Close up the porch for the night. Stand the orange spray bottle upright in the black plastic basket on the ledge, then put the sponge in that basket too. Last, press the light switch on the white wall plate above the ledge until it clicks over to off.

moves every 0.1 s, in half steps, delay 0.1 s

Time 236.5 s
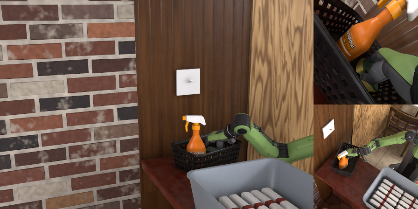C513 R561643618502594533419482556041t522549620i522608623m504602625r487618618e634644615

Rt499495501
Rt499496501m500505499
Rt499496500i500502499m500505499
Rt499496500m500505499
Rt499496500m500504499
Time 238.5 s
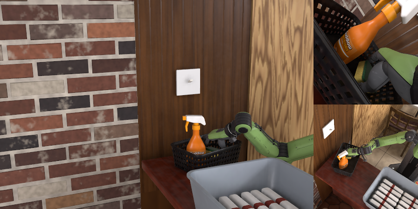C513 R561640619498594535419478555078t517520625i521606624m504620622r487618618e634644616

R505420511517488514500i500502499
R504408517521486512500t500501500
R500402522523484510500
R492404523523484506500t499500500i500502499
R482402520522482504500
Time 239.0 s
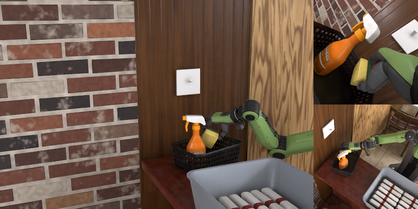C513 R561618622484586548417462541076t518521625i521604625m504620623r487618618e633636621

R476402518520480504500t500501500
R472404515520478504500i500502500
R471404513522478504500
R469404513522478504500
R469404513522480504500i501504499
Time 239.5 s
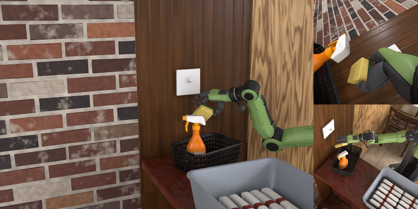C513 R555595627473577558413454520076t518521625i521604625m504620623r487618618e625626618

R469404513522480504500i501504499
R469404513522480504500t500499500i500504498
R471408511522482504500t500498500i500503499
R473414509520484504500i500502499
R477428508518486502500i500502499
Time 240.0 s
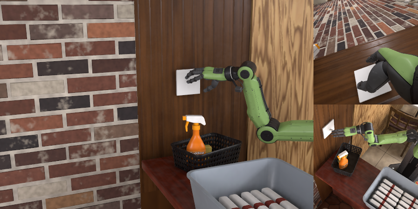C513 R546566632458563566414450492078t518521625i522607624m504620623r487618618e617613609

R483444506514490501500i500502499
R490468503510494503500i500502499
R496488500504498502500i500502499
hold
Ri500502499
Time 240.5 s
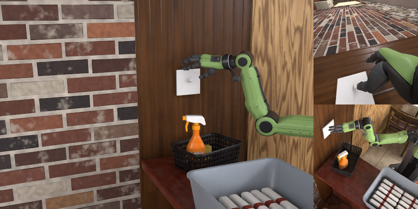C513 R542554633452555568415450480078t518520625i521605624m504620623r487618618e614604605

hold
Rt513507500i501509496m500502499r500501500
Rt539527492i502521490m501510496r499506497
Rt550548476i504535477m501518492r498513493
Rt535562460i504531477m501526484r497519487
Rt503560456i503518485m500519487r497520484
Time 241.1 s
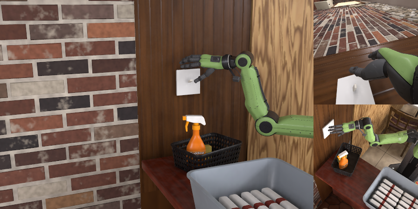C513 R542554633452555568416450480065t564553612i524630611m504635617r485627613e614604605

Rt488540470m500513489
Rt489517487i501503496m500506494
Rt498499502i497493507m500495504r499500500
Rt496486510i491463524m499461520r501475517
Rt487473513i491430527m500411508r503430518
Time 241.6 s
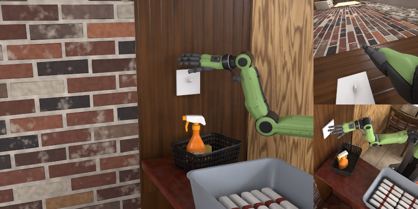C513 R542554633452555568416450480028t562599578i524637605m504647608r483642600e614604605

Rt474462507i495420515m502405471r507404484
Rt463458494m502436453r506426450
Rt468458493i501474497m502478465
Rt472459492i500490498
Rt475460491i499493498r500500493
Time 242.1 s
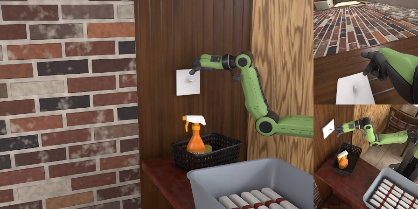C513 R542554633452555568416450480000t551587591i516560627m506544581r490540573e614604605

R500500504t475460490i499493498m500499498
R492502519496502500500t474458490m500499498
R484506539494504497500t485455483i498495499m500499498
R479508548494504495500t493466494i498497499m500500498
R481510548495502491500t495489497
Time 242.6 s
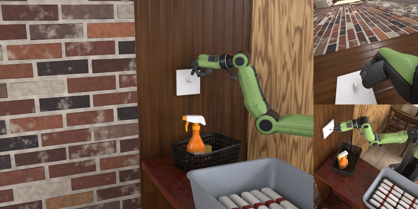C513 R539555638454557568414451483000t528550581i516555626m506543577r490540566e614603606

R486506539497500492500t497496499i499495498m500501498
R491504529499500492500t497498500
R494502516i499498500
Rt498500500i499499500
R500500498i499498500
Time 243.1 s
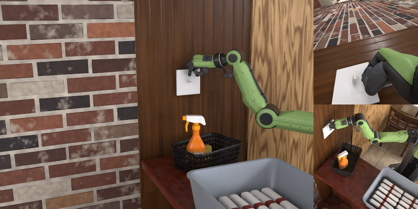C513 R537557646458562566412456485000t524544580i517550625m506544574r490540566e615597607

Ri500498499
R500502498t499500500
R500514500500502498500
R500528500500504498500
R498534500500504498500i499502501
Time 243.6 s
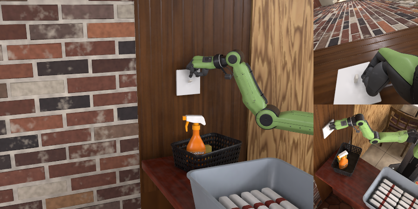C513 R537559646459562567411457485000t522544580i518546624m506544574r490540566e615598607

R498530498500504498500
R500528498500504498500i499502501
R496530502500504496500t499500500
R493524505i500498500
R496510504
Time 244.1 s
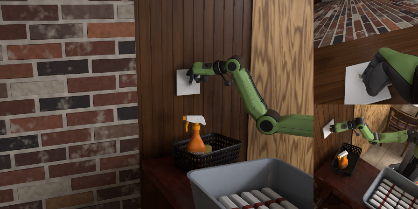C513 R537565646462561569410457488000t521544580i517548624m506544574r490540566e616604609

hold
hold
R499502486492500499500
R507496467484498500500
R518490443476498502500i501497499
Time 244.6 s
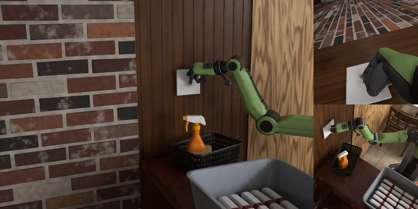C513 R538565644462564567410457489000t521544580i517549625m506544574r490540566e616605609

R528486424472498499500
R529494412470496495500
R525506412471494489500i500499500
R522514416473494485500
R522512424477492484500i499501500
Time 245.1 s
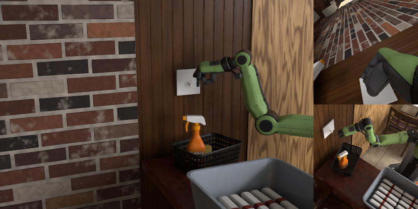C513 R544565623463580547409459497000t521544580i518547624m506544574r490540566e612602601

R520508438486492483500
R517504451491492485500
R509502475495494491500
R503502490498498496500i500502501
R500500500
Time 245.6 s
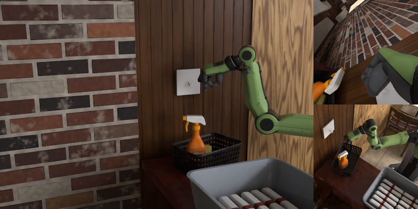C513 R548567610470588537405469495000t521543580i518545624m506544574r490540566e609599594

hold
Ri499502501
Rt500501508i499509503m500500504r500499501
R500500500t498492529i499528505m499503521r500498513
Rt496468542i500545503m498525542r499507537
Rt495449534i503548498m498548544r498544553
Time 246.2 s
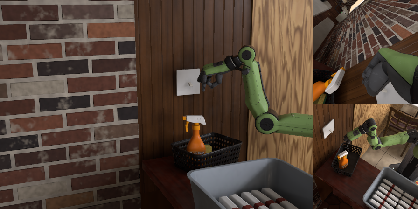C513 R548567610470588537405470495000t521544585i517551625m506543577r490540567e609599593

Rt497454515i502529496m499557528r498561542
Rt498472500i504517496m500540509r499552518
Rt499488498m500520501r500530500
Rr500514498
hold
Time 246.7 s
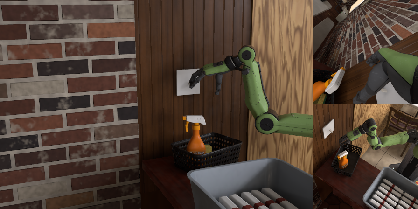C513 R548567610470588537405470495096t515490623i521605624m504604626r488599623e609599593

Rt500499500
hold
hold
hold
hold
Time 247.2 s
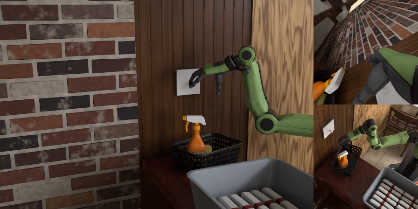C513 R548567610470588537405470495096t515487623i521606624m504606626r488607622e609599593

hold
hold
hold
hold
hold
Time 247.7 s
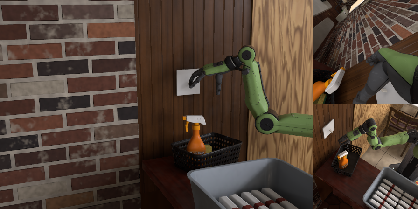C513 R548567610470588537405470495096t515488623i521606624m504606626r488607622e609599593

done
